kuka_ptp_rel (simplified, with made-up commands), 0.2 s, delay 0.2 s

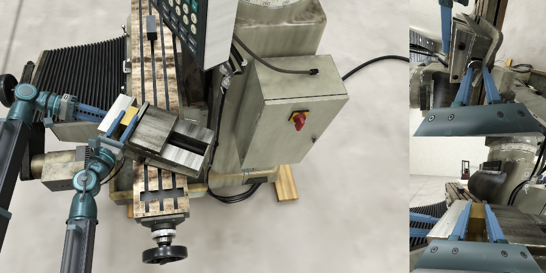R joints -42 183 213 -85 -24 -95, 869 439 103, 95 31 -4, 31 -95 0, 32. L joints 40 232 234 70 -96 17, 843 537 32, 52 -79 -34, -45 9 -89, 23. Torso joints 726. Camera 584 -29 898, 41 27 -87, 61 -79 5

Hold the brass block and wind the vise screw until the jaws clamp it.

R: GRIP(0.0)
L: PTP_REL {A1 0.04, A2 -0.4, A3 -0.4, A4 -0.24, A5 0.05, A6 22.00}
